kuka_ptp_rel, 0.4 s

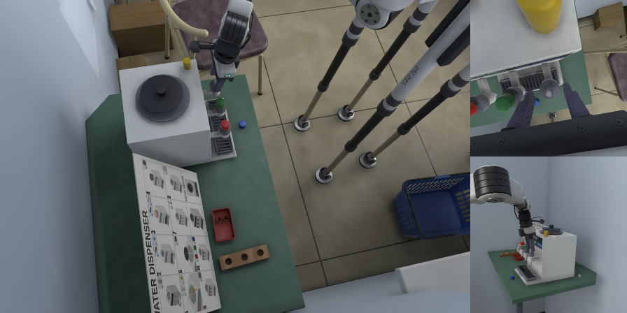R joints 61 104 -95 121 -91 74 -113, 702 -13 197, 20 -3 -98, -10 -99 1, 48. Torso joints 675. Base. Camera 868 558 1121, -15 -32 -94, -95 30 5

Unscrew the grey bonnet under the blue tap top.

PTP_REL {A1 -0.63, A2 -1.59, A3 -2.92, A4 0.01, A5 -2.99, A6 -1.57, A7 0.94}
